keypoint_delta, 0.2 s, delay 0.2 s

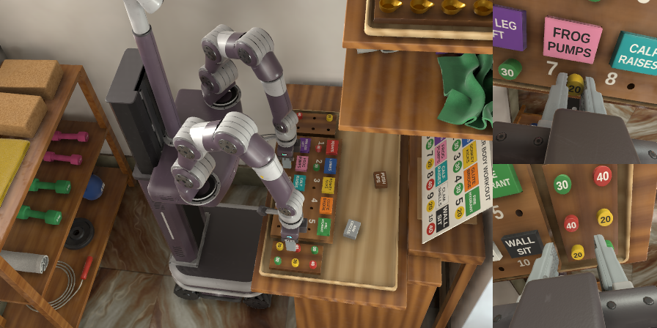R -19 1568 828, -1 100 1, -17 1 -99, 47. L -22 1607 1149, -1 100 0, -17 0 -99, 20. Base. Camera 2443, -8 81 58, 99 10 0

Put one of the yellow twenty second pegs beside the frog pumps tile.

R500500500 L500513500503500520496500480 B500500500
